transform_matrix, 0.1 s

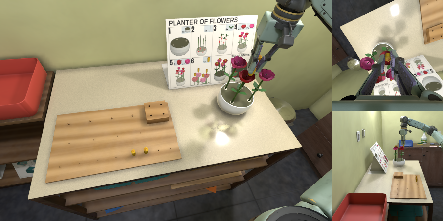R 701 -43 281, -1 1 -100, 3 100 1, 13. Base. Camera 229 197 629, 59 3 -81, 13 -99 6
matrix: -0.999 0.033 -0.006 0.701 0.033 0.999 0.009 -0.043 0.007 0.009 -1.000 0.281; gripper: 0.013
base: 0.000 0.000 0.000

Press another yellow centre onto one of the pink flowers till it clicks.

matrix: -0.999 0.033 0.000 0.736 0.033 0.999 0.000 -0.086 0.000 0.000 -1.000 0.284; gripper: 0.000
